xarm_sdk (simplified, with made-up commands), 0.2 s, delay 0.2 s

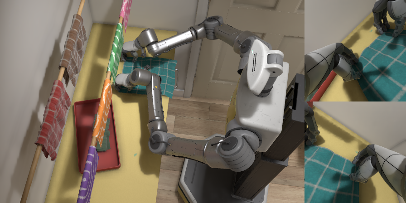R 693 -323 777, 0 4 -100, 100 2 0, 34, tips 14 25 134, 25 75 135, 6 76 136, -11 76 132. L 662 -149 778, 0 -3 -100, -99 14 0, 34, tips 14 -26 134, 25 -75 135, 6 -76 136, -11 -76 131. Base. Camera 263 755 2441, 13 -46 -88, -96 -27 0
right.set_servo_cartesian([693.0, -323.0, 777.5, -179.9, -2.1, 91.0])
right.set_gripper_position(280)
right.move_thumb(14.4, 25.2, 134.2)
right.move_index(24.6, 75.3, 135.5)
right.move_middle(6.4, 75.9, 135.5)
right.move_ring(-11.5, 75.9, 131.7)
left.set_servo_cartesian([662.5, -149.5, 777.8, -179.9, -2.0, -98.0])
left.set_gripper_position(279)
left.move_thumb(14.4, -25.5, 134.2)
left.move_index(25.1, -75.5, 135.2)
left.move_middle(6.1, -76.2, 135.6)
left.move_ring(-11.3, -76.1, 131.1)
base.move(0.0, 0.0, 0.0)

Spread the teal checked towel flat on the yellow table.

right.set_servo_cartesian([694.8, -322.7, 788.9, -179.9, -2.2, 91.0])
right.set_gripper_position(286)
right.move_thumb(14.2, 25.3, 134.2)
right.move_index(24.6, 75.1, 135.5)
right.move_middle(6.4, 75.9, 135.1)
right.move_ring(-11.5, 75.4, 131.7)
left.set_servo_cartesian([666.8, -149.3, 790.7, -180.0, -2.0, -98.0])
left.move_thumb(14.2, -26.3, 134.2)
left.move_index(25.1, -75.1, 135.2)
left.move_middle(6.1, -75.8, 135.9)
left.move_ring(-11.3, -75.6, 131.1)
base.move(-0.1, 0.2, 0.0)
